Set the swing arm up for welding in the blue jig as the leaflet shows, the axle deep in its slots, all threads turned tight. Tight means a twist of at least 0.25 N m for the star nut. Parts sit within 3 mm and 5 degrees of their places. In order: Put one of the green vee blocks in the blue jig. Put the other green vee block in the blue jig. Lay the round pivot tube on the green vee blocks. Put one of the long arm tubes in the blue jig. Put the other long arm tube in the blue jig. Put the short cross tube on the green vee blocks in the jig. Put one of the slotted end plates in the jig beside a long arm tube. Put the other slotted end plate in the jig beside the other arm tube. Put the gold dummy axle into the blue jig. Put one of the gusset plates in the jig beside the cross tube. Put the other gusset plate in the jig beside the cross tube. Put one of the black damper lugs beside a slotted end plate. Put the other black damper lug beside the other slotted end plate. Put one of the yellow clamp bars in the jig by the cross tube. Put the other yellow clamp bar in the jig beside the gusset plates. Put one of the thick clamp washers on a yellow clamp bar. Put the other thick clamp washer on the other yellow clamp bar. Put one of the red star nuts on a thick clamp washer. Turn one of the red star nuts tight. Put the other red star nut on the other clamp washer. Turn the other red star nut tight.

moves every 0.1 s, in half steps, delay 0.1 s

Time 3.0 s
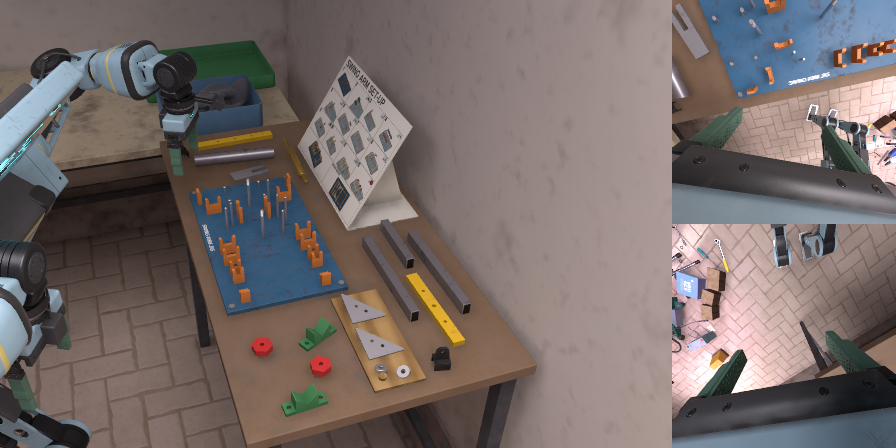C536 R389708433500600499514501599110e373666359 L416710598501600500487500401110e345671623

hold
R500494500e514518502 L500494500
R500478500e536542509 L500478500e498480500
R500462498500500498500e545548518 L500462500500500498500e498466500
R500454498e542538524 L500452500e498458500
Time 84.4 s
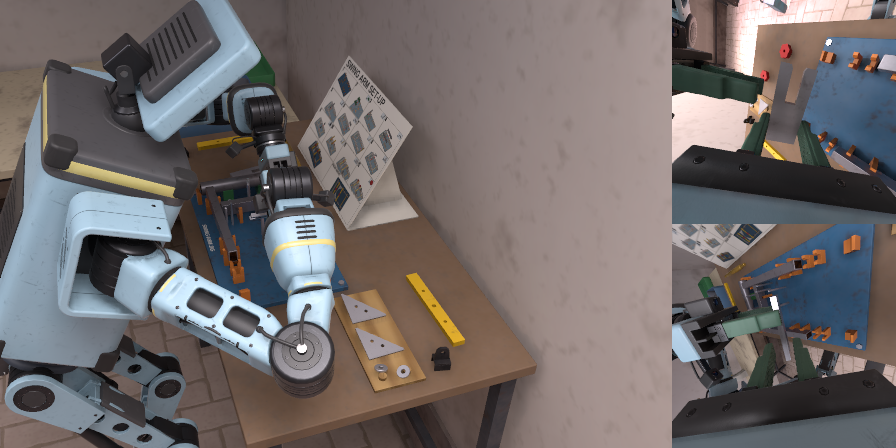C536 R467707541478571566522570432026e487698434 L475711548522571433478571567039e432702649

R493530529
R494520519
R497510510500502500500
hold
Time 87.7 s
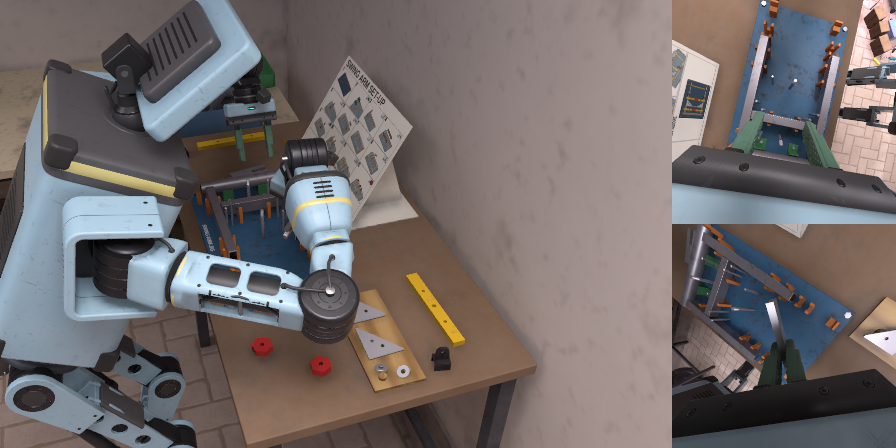C536 R482720548490595529593519469008e496690461 L454713608512593466413493452054e389685674

R542526507474432475500 L467520598514404534500
R540534506473434479500 L467522598515404532500
R536544507474440483500 L466526598516404528500
R528546505480454490500 L466538600518402523500
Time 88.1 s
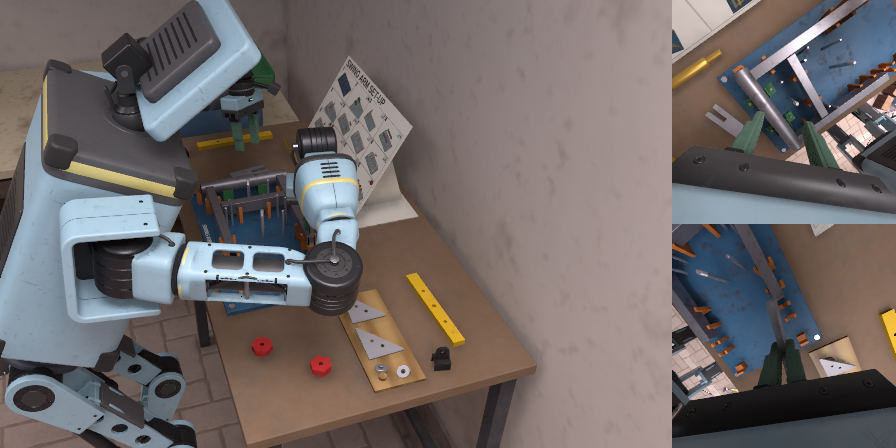C536 R491728550499600503598500521008e497687472 L446718633505599484478486403054e377683675

R514544502491476495500 L465554598520402517500
R504532499 L469572585517416514500
R500516500 L476588564514436509500
R500506500500500500500 L485588539510460503500
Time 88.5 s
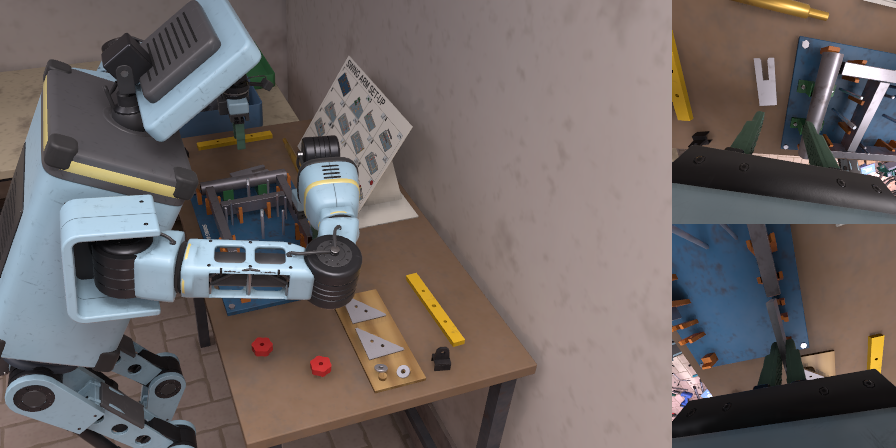C536 R493734550501600499595499532008e497690474 L440731649501600497535497407054e366683674

L493568517504482499500
L499542504502494501500
L500520500
L500508500
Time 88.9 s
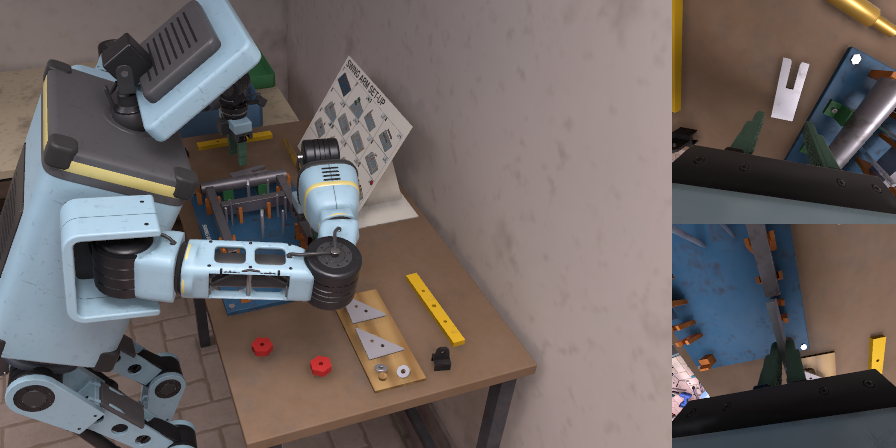C536 R493735550501600499595499532008e497690474 L439744653500600500548500412054e365685674

L500502500
hold
hold
R500500500
R500504500501500503500
